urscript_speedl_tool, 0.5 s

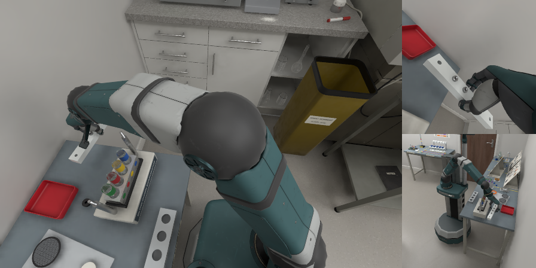R -359 524 338, 6 98 18, -96 0 29, 27, tips 15 27 124, 24 68 125, 7 69 124. Base. Camera 1462, 0 85 53, 100 0 0

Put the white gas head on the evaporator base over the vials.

speedl(in_tool([0.047, -0.080, -0.110, -0.02, 0.01, -0.07]), a=5)
rq_move(224)
set_thumb([0.000, 0.000, 0.000])
set_index([0.000, 0.000, 0.000])
set_middle([0.000, 0.000, 0.000])
set_base([0.000, 0.000, -0.002])
